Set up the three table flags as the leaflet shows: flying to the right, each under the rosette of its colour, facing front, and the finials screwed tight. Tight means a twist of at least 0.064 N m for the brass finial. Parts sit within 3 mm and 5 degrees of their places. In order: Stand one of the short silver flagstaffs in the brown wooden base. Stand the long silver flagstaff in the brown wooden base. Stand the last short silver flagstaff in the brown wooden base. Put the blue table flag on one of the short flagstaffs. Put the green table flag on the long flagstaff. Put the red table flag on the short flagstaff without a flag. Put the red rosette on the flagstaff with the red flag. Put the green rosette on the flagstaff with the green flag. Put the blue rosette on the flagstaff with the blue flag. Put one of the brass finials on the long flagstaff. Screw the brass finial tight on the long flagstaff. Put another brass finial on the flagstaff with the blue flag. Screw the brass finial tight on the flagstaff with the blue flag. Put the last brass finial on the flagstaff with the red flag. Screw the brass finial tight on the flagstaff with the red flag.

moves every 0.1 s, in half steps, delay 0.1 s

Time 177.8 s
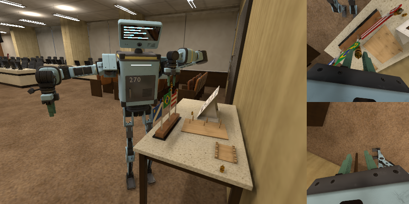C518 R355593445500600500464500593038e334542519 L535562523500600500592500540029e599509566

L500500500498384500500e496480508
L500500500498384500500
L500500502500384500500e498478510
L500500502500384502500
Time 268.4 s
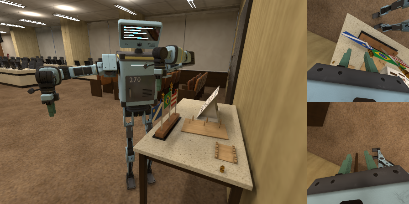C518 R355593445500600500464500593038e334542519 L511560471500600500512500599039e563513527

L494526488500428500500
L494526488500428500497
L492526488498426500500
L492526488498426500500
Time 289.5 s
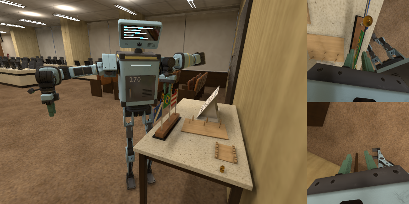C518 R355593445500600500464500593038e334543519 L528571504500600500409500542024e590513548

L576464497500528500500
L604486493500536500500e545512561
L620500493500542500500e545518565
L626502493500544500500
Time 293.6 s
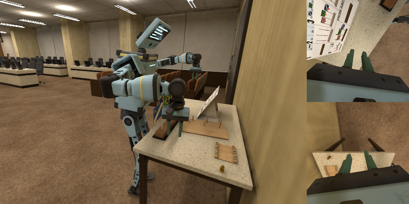C518 R534593396500600500401500516038e464543415 L603565627500600500401500516024e545520680

B507497556
B507497551
B506498544
B505498538
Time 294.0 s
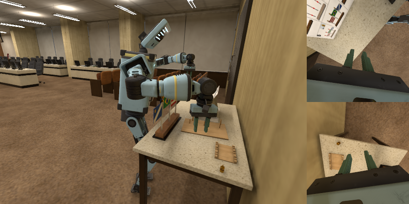C518 R564593406500600500400500499038e490543413 L593565646500600500400500499024e528520688

B504498530
B503499522
B501500513
B500500505
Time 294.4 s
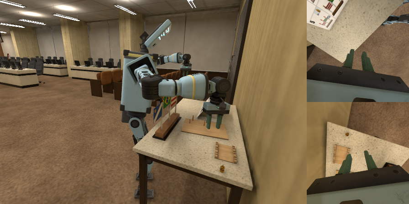C518 R577593413500600500400500491038e500543413 L587565654500600500400500491024e521520690

hold
hold
hold
hold
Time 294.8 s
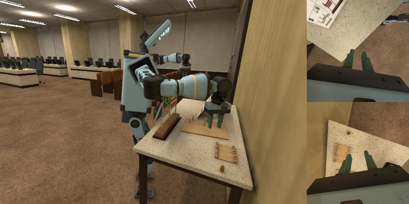C518 R578593414500600500400500490038e501543414 L587565655500600500400500490024e520520691

hold
R504502496500490498500
R508512492500476498504
R512534486500456500500
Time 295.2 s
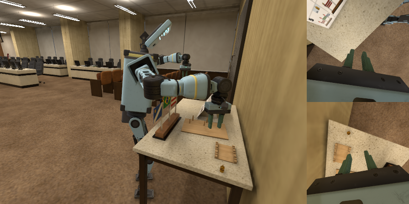C518 R579593413501600500401501485038e502543414 L587565655500600500400500490024e520520691

R518554482500440500504
R520564478498430500500
R522566476498426498503
R520568476498424498500
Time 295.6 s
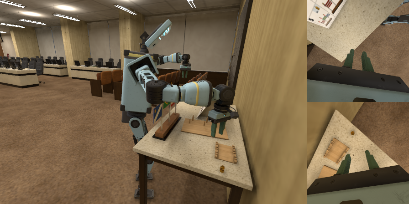C518 R583605409501600500418501443048e506551416 L587565655500600500400500490024e520520691

R520568476498424500500
R522566476498426500500
R522566478500426500500
R522564478498428500500
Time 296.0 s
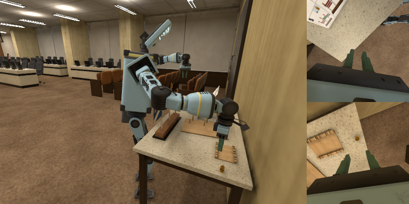C518 R587620404501600500461501408047e513559421 L587565655500600500400500490024e520520691

R520560478498432498500
R514544484498448498500
R508528490498466500500
R504512494500484500500
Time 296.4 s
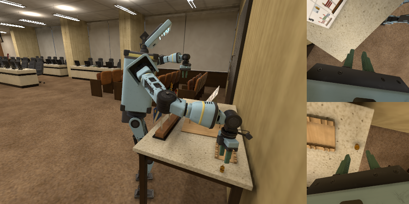C518 R591631400501600500504500400047e519564425 L587565655500600500400500490024e520520691

hold
hold
hold
R500500500
hold
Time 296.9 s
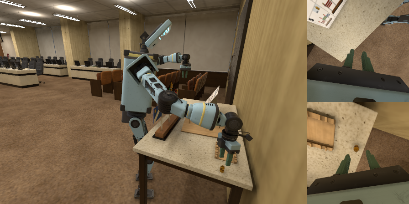C518 R591632400501600500508500400047e519564425 L587565655500600500400500490024e520520691

R500502500
R498506500
R498508500
R498506500
hold
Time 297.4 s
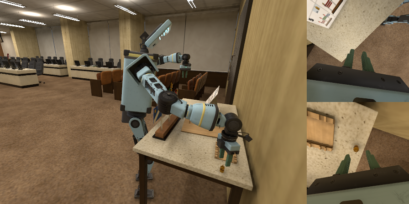C518 R591633400501600500508500400047e519564425 L587565655500600500400500490024e520520691

hold
R500502502
R504516506
R506530512500500500497
R504536510
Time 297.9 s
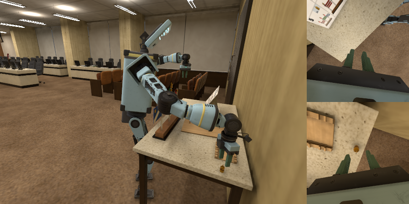C518 R591635400501600501508500400047e520566427 L587565655500600500400500490024e520520691

R502538504498500500497
R500538500498500500497
R502534500
R500526500500500500496
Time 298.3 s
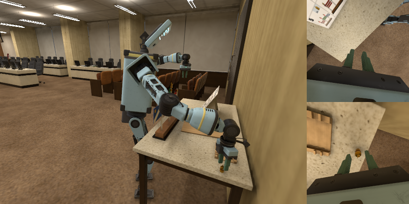C518 R592643401501600500508500400041e522569429 L587565655500600500400500490024e520520691

R500518500
R500510500
hold
hold
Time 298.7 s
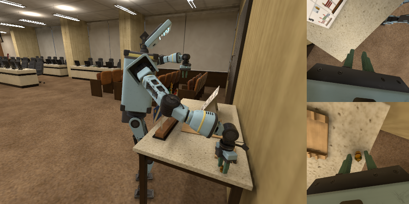C518 R592647401501600500508500400037e523570430 L587565655500600500400500490024e520520691

R500498500500500500497
hold
R500500500500500500497
hold
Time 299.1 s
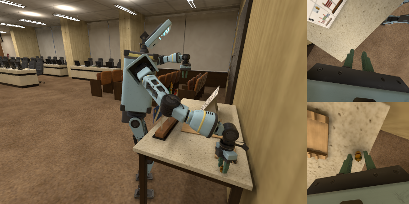C518 R592647401501600500508500400034e523570430 L587565655500600500400500490024e520520691

R500500500500500500497
hold
R500500500500500500497
hold
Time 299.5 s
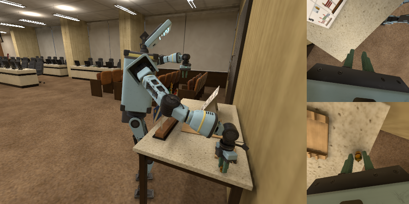C518 R592647401501600500508500400025e523570430 L587565655500600500400500490024e520520691

R500500500500500500497
hold
R500500500500500500497
hold
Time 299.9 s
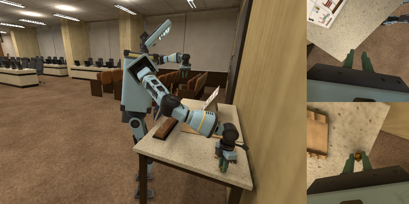C518 R592647401501600500508500400022e523570430 L587565655500600500400500490024e520520691

R500500500500500500497
hold
R500500500500500500497
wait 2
R500484500
R500466500
R498454498
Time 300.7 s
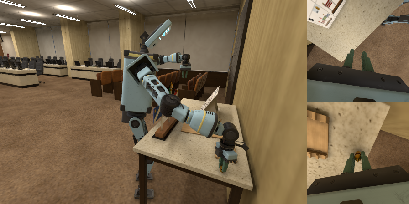C518 R592646402501600500508500400020e523570430 L587565655500600500400500490024e520520691

R498454500
R500468500
hold
hold
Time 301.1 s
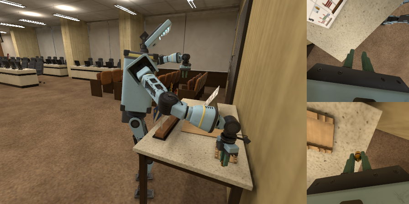C518 R592636401501600500508500400020e520566426 L587565655500600500400500490024e520520691

hold
R498488510500490500500
R494470524500478500500
R489444544500460500500
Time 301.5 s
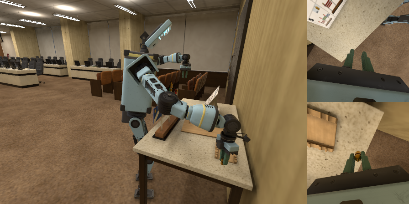C518 R591635403501600500513500401020e519566426 L587565655500600500400500490024e520520691

R485424562500444500500
R483412572500436500500
R483408576500432500500
R483406578500430500500
